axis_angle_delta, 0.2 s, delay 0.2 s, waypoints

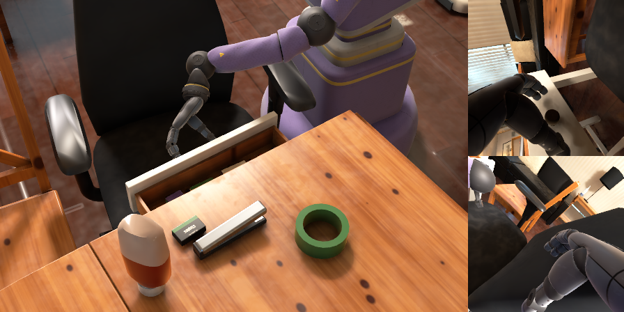R 522 5 194, 0 0 -100, 100 0 0, 83, tips 17 -11 104, 26 92 107, 7 92 107. L 725 400 40, -8 82 -57, -99 -11 -2, 83, tips 17 11 104, 26 -92 107, 7 -92 107. Camera 1086 1356 1191, -28 -59 -76, -90 44 -1

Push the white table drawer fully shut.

right position: 0.0 -0.1 0.0; rotation: 0.48 -0.88 -0.06 0.1
left position: -0.5 3.8 0.0; rotation: -0.90 0.28 -0.32 0.7
